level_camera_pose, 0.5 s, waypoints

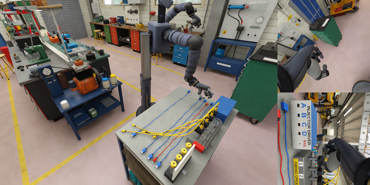R 501 645 768, 1 58 -81, 96 -22 -15, 9, tips 17 29 107, 18 65 108, 6 43 74, -10 40 66, -22 39 60. L 569 261 1443, 0 100 0, -98 0 -19, 13, tips 17 -27 106, 17 -67 107, 6 -43 74, -10 -40 66, -21 -39 60. Base. Camera 807, -3 59 81, 100 4 0
R625661442501558419596478485009t500500500i500500500m500500500r500500500l500500500 L642565611500600500402500481013t500500500i500500500m500500500r500500500l500500500 B500500500

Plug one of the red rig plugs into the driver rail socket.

R631673462494592461585484449009m500499501l501500499
